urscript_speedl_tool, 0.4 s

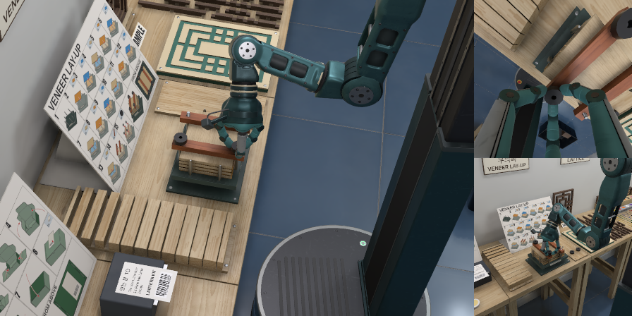R 100 1354 1222, 0 100 0, -3 0 100, 25, tips 0 -20 152, 19 11 152, -18 10 152. Base. Camera 1487, 5 75 66, 100 -7 0

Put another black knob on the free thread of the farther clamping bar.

speedl(in_tool([0.000, -0.001, 0.002, 0.00, 0.00, 0.93]), a=5)
rq_move(237)
set_thumb([0.000, 0.000, 0.000])
set_index([0.000, 0.000, 0.000])
set_middle([0.000, 0.000, 0.000])
set_base([0.000, 0.000, 0.000])
